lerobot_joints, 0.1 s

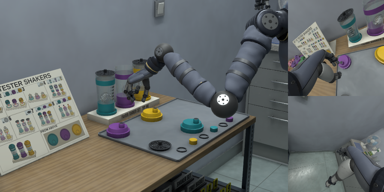R joints 100 19 -71 88 -116 98 -117, 589 -31 449, 0 0 -100, 100 0 0, 96, tips 15 -12 123, 21 106 124, 4 106 125, -13 107 122, -28 104 102. L joints -29 32 62 116 29 -87 29, 237 656 163, 0 0 -100, -44 -90 0, 26, tips 15 -26 124, 24 -67 126, 6 -67 126, -10 -40 66, -21 -39 60. Torso joints 779. Base. Camera -1439 1007 738, 93 -21 -31, -22 -98 0
{"right_j1.pos": 100.5, "right_j2.pos": 18.8, "right_j3.pos": -71.1, "right_j4.pos": 88.2, "right_j5.pos": -115.5, "right_j6.pos": 98.1, "right_j7.pos": -116.6, "right_grip.pos": 100, "right_thumb_x.pos": 14.9, "right_thumb_y.pos": -12.0, "right_thumb_z.pos": 123.1, "right_index_x.pos": 21.1, "right_index_y.pos": 105.6, "right_index_z.pos": 124.2, "right_middle_x.pos": 3.9, "right_middle_y.pos": 106.3, "right_middle_z.pos": 125.3, "right_ring_x.pos": -12.5, "right_ring_y.pos": 106.7, "right_ring_z.pos": 121.6, "right_little_x.pos": -28.2, "right_little_y.pos": 104.4, "right_little_z.pos": 102.2, "left_j1.pos": -29.4, "left_j2.pos": 31.8, "left_j3.pos": 62.3, "left_j4.pos": 116.1, "left_j5.pos": 28.5, "left_j6.pos": -86.6, "left_j7.pos": 28.7, "left_grip.pos": 27, "left_thumb_x.pos": 14.7, "left_thumb_y.pos": -26.2, "left_thumb_z.pos": 124.3, "left_index_x.pos": 23.8, "left_index_y.pos": -67.3, "left_index_z.pos": 125.6, "left_middle_x.pos": 6.2, "left_middle_y.pos": -67.4, "left_middle_z.pos": 125.6, "left_ring_x.pos": -9.6, "left_ring_y.pos": -40.0, "left_ring_z.pos": 65.8, "left_little_x.pos": -21.3, "left_little_y.pos": -39.1, "left_little_z.pos": 59.7, "t1.pos": 779.2, "forward.pos": 0.0, "left.pos": 0.0, "turn_left.pos": 0.0}

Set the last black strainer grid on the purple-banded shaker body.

{"right_j1.pos": 100.4, "right_j2.pos": 18.9, "right_j3.pos": -71.1, "right_j4.pos": 88.3, "right_j5.pos": -115.6, "right_j6.pos": 98.0, "right_j7.pos": -116.6, "right_grip.pos": 100, "right_thumb_x.pos": 14.9, "right_thumb_y.pos": -12.0, "right_thumb_z.pos": 123.1, "right_index_x.pos": 21.1, "right_index_y.pos": 105.6, "right_index_z.pos": 124.3, "right_middle_x.pos": 3.9, "right_middle_y.pos": 106.3, "right_middle_z.pos": 125.3, "right_ring_x.pos": -12.6, "right_ring_y.pos": 106.7, "right_ring_z.pos": 121.6, "right_little_x.pos": -28.2, "right_little_y.pos": 104.3, "right_little_z.pos": 102.2, "left_j1.pos": -35.0, "left_j2.pos": 21.3, "left_j3.pos": 65.6, "left_j4.pos": 120.2, "left_j5.pos": 30.0, "left_j6.pos": -80.5, "left_j7.pos": 23.4, "left_grip.pos": 27, "left_thumb_x.pos": 15.5, "left_thumb_y.pos": -26.6, "left_thumb_z.pos": 125.1, "left_index_x.pos": 23.8, "left_index_y.pos": -67.3, "left_index_z.pos": 125.6, "left_middle_x.pos": 6.2, "left_middle_y.pos": -67.5, "left_middle_z.pos": 125.6, "left_ring_x.pos": -9.6, "left_ring_y.pos": -40.0, "left_ring_z.pos": 65.9, "left_little_x.pos": -21.0, "left_little_y.pos": -39.1, "left_little_z.pos": 59.4, "t1.pos": 779.2, "forward.pos": 0.1, "left.pos": 0.0, "turn_left.pos": 0.0}
